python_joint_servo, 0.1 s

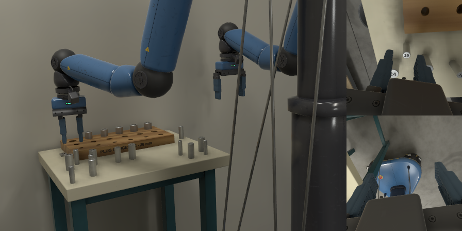R joints -4 17 96 0 -113 4, 526 -182 140, 0 0 -100, 0 -100 0, 94. L joints 28 12 91 0 -103 -41, 461 419 81, 1 0 -100, -22 -98 0, 36. Torso joints 807. Base. Camera -715 649 358, 89 -42 -19, -44 -90 -5
right.servo_j([-0.074, 0.292, 1.677, 0.001, -1.969, 0.074])
right.gripper.move(0.094)
left.servo_j([0.494, 0.215, 1.595, 0.006, -1.805, -0.716])
left.gripper.move(0.036)
torso.move(0.807)
base.move(0.000, 0.000, 0.000)

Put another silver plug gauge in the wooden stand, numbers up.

right.servo_j([-0.074, 0.292, 1.675, 0.000, -1.968, 0.074])
left.servo_j([0.579, 0.151, 1.666, 0.001, -1.816, -0.802])
